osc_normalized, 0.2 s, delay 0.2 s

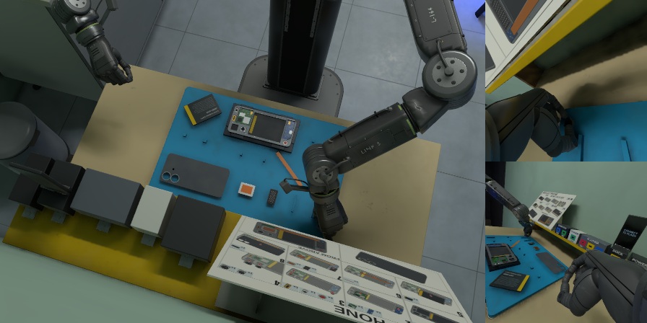R 430 -321 142, 1 50 -87, 87 43 25, 0, tips 15 33 90, 17 42 91, 6 37 57, -8 35 51, -18 34 46. L 622 205 15, 0 0 -100, -80 -60 0, 7, tips 14 -26 91, 15 -53 92, 5 -37 62, -9 -34 55, -18 -33 50. Base. Camera 855 113 1068, -30 -12 -95, -28 96 -3

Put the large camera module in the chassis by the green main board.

[0.000, 0.000, 0.000, 0.000, 0.000, 0.000, 1.00, 0.000, 0.000, 0.000, 0.000, 0.000, 0.000, 0.000, 0.000, 0.000, 0.000, 0.000, 0.000, 0.000, 0.000, 0.000, 0.000, 0.000, 0.000, 0.000, 0.000, 0.000, 0.98, 0.000, 0.011, -0.003, 0.002, 0.005, -0.002, 0.000, 0.000, 0.000, 0.000, 0.000, 0.000, 0.000, 0.000, 0.000, 0.000, 0.000, 0.000]
